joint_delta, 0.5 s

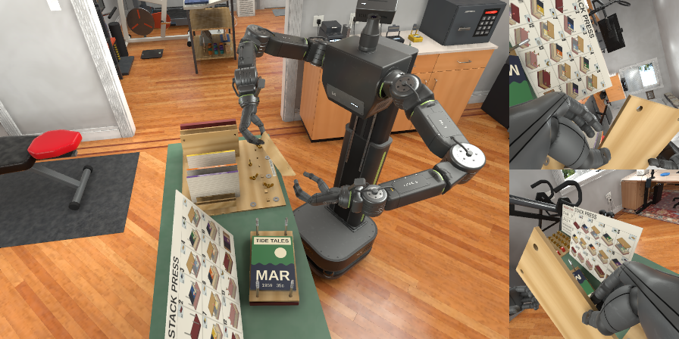R joints 110 19 -105 77 118 -41 68, 591 86 340, -29 71 -64, 94 10 -31, 0, tips 10 31 104, 15 45 104, 2 42 104, -10 41 100, -24 42 92. L joints 51 70 -60 93 -11 32 -157, 569 248 288, 7 -97 22, -91 3 42, 23, tips 12 -22 104, 17 -57 106, 3 -57 106, -10 -58 102, -23 -59 92. Torso joints 791. Base. Camera 1044 705 922, -41 -61 -68, -82 57 -2

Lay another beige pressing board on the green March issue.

R500501500501500501500499t503527487i502485493m502496498r500499501l500500500 L302375681507559466390499t500499500i500501500m500501500r500501500l500502500 B500500500
